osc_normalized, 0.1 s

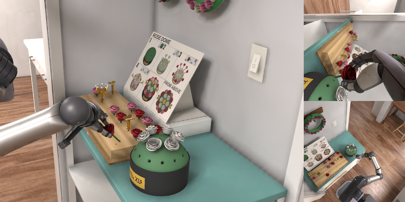R 331 -372 1032, 66 8 -75, 7 98 16, 35, tips 13 14 104, 21 61 105, 5 62 105, -8 36 47. Base. Camera 34 -1230 1503, 42 82 -39, 89 -45 3

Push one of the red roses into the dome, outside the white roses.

[0.034, -0.065, -0.056, -0.029, -0.086, 0.030, 0.49, 0.000, 0.000, 0.000, 0.000, 0.000, 0.000, 0.000, 0.000, 0.000, 0.000, 0.000, 0.000, 0.000, 0.000, 0.000]
